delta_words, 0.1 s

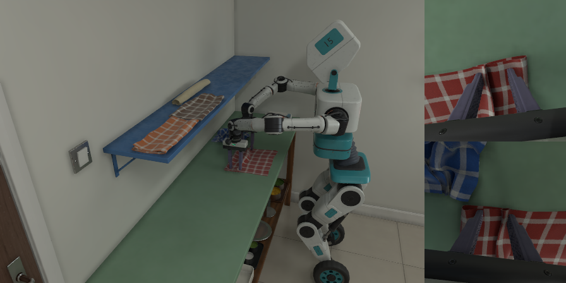R 182 984 1887, 0 100 0, 93 0 -36, 45. L 93 984 1655, 0 100 -1, -93 0 36, 45. Base. Camera 999, -2 44 90, 100 4 0

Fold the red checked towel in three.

R left 4 down 3 away 2 tipaway 0 open 1 L left 4 down 3 away 1 tipaway 0 open 1 B500500500
